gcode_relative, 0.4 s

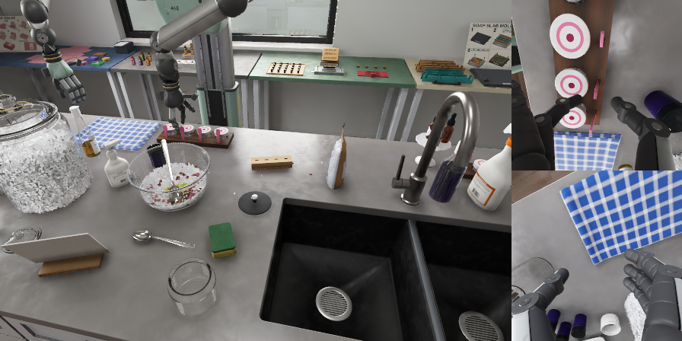R 469 -424 1095, 0 0 -100, 30 95 0, 78, tips 0 -50 145, 23 46 147, 0 46 147, -23 47 147. L 451 28 1003, 1 2 -100, 100 2 1, 40, tips 0 29 145, 23 -101 131, 0 -28 147, -23 -99 132. Base. Camera 1440 570 1597, -77 -18 -62, -21 98 -3

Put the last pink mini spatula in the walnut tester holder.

T1 G91 G1 X0.0 Y0.0 Z0.0 A0.0 B0.0 C0.0 S78.4
T2 G91 G1 X-6.6 Y17.7 Z76.6 A0.0 B0.0 C0.0 S40.2
